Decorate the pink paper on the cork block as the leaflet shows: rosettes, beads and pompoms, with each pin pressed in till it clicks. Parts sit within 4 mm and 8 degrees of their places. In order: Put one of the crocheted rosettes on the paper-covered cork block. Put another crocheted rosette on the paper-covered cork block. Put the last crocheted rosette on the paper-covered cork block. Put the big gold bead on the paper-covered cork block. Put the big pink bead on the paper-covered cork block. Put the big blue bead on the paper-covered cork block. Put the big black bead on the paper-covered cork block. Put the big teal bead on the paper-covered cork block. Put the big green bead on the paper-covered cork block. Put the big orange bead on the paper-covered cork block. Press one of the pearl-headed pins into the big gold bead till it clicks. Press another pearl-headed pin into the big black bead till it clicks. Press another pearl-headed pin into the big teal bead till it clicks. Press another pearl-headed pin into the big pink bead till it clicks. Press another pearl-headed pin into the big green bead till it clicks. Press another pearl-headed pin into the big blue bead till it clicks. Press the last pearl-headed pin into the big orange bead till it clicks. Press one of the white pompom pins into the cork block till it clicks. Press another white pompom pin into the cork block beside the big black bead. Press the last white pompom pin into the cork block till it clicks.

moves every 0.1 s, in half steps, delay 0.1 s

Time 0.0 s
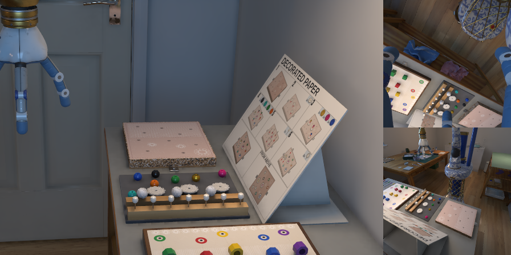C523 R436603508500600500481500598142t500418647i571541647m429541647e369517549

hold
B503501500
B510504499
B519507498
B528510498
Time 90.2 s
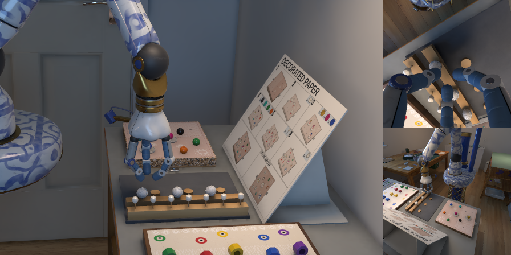C523 R488656557501600500576500565021t500481647i515509647m484509646e444533590

R480500441500502500500e508502473
R486498462
R493498483
hold
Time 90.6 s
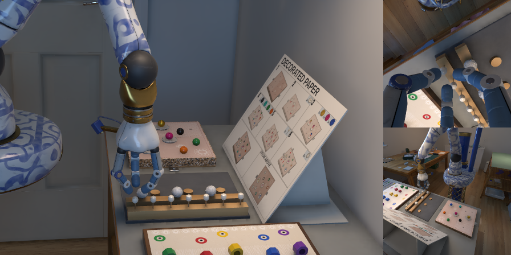C523 R484656543501600500577499564021t500481647i515509647m484509646e445533583

R500500500
hold
R500502500
R500506500
R500514500
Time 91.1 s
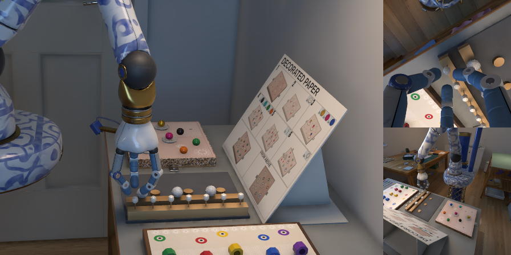C523 R483656543500600500577500563021t500481647i515509647m484509646e446533583

R500522500
R500526500
R500522500
R500514500
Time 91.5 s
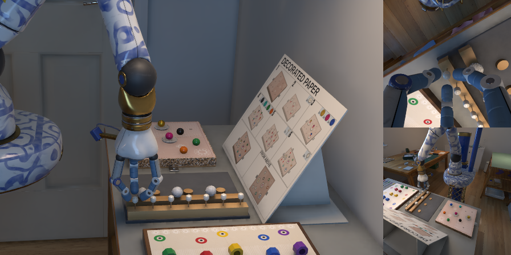C523 R483661543500600500577500563021t500481647i515509647m484509646e448535582

R500508500
hold
hold
Rt500504500i498498500m502499500
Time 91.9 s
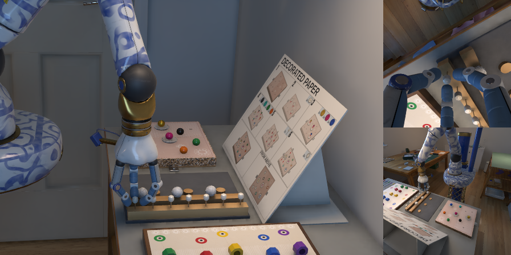C523 R483663543500600500577500563021t500481647i515509647m484509646e450536581

R500500500t500506500i496497500m504498500
hold
Rt500506500i495498500m504498500
Rt500506500i495498500m504497500
Rt500502500i499500500m501500500
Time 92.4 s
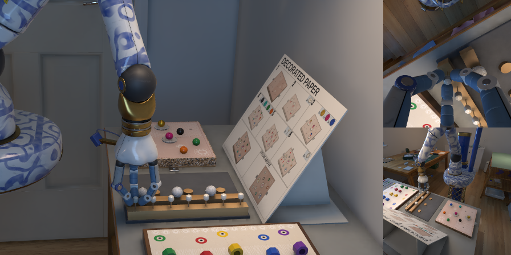C523 R483663543500600500577500563011t500487647i512507647m487507647e450536581

Rt500506496i492495495m508495495
Rt500511493i485491490m515491490
Rt500515491i481488487m519489487
Ri482489488
